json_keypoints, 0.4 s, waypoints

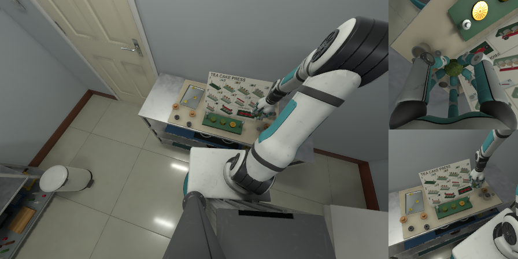R 464 -209 176, 0 0 -100, 98 -21 0, 36, tips 0 -26 147, 26 -8 146, 16 21 147, -15 21 146, -24 -8 146. Base. Camera 2 189 920, 40 2 -92, 6 -100 0
{"arm": {"points": [463.9, -208.7, 296.1, 436.6, -203.2, 176.1, 491.5, -214.9, 176.2], "thumb": [0.0, -25.8, 146.6], "index": [25.7, -8.3, 146.3], "middle": [16.0, 21.3, 146.7], "ring": [-14.7, 21.1, 146.3], "little": [-24.1, -7.8, 146.3]}, "base": [0.0, 0.0, 0.000]}

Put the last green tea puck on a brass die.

{"arm": {"points": [449.4, -114.3, 295.1, 429.8, -107.1, 175.1, 469.0, -121.7, 175.1], "thumb": [0.0, -16.8, 142.6], "index": [13.7, -4.3, 141.3], "middle": [8.0, 10.3, 140.7], "ring": [-8.3, 12.0, 141.5], "little": [-13.2, -3.8, 141.3]}, "base": [-0.1, -0.1, 0.000]}
